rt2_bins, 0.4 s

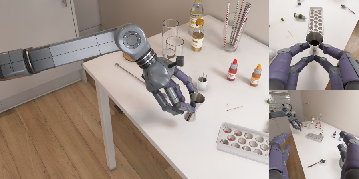R 623 -369 272, 47 85 -23, 88 -48 1, 151, tips 22 -87 176, 22 87 176, -22 87 176, -22 -87 176. L 680 141 101, 37 -55 -75, -83 -56 0, 22, tips 22 20 176, 22 -21 176, -22 -7 175, -22 7 175. Camera 219 -294 725, 40 63 -67, 83 -56 -2

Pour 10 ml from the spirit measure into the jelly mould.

0 128 128 128 128 128 128 0 128 128 128 128 128 128 128 128 128 128 128 128 93 175 116 114 117 150 244 128 128 128 128 128 128 128 128 128 128 128 128
